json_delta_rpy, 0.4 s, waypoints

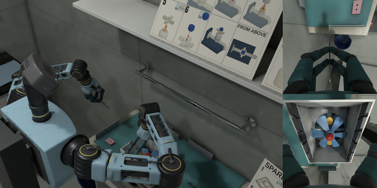R 408 -149 141, -1 18 -98, -100 -2 0, 112, tips 18 -95 113, 19 94 113, -19 93 114, -19 -93 114. L 447 234 180, 33 -1 -94, -94 1 -33, 0, tips 19 6 131, 19 -7 130, -19 -7 130, -19 7 130. Camera -334 -983 1264, 53 60 -60, 72 -69 -5

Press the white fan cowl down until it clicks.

{"right": {"position": {"x": -0.1, "y": 0.0, "z": -33.9}, "rotation": {"roll": 0.0, "pitch": -0.1, "yaw": 0.0}, "thumb": {"thumb_x": 0.1, "thumb_y": 0.6, "thumb_z": 0.2}, "index": {"index_x": 0.0, "index_y": -0.6, "index_z": -0.1}, "middle": {"middle_x": 0.0, "middle_y": 1.2, "middle_z": -1.1}, "ring": {"ring_x": 0.0, "ring_y": -0.9, "ring_z": -0.8}}, "left": {"position": {"x": 0.2, "y": -0.1, "z": 0.0}, "rotation": {"roll": -0.1, "pitch": 0.0, "yaw": 0.0}, "thumb": {"thumb_x": 0.0, "thumb_y": -13.4, "thumb_z": -6.5}, "index": {"index_x": 0.0, "index_y": 22.4, "index_z": -13.4}, "middle": {"middle_x": 0.0, "middle_y": 20.1, "middle_z": -11.1}, "ring": {"ring_x": 0.0, "ring_y": -22.0, "ring_z": -13.0}}}
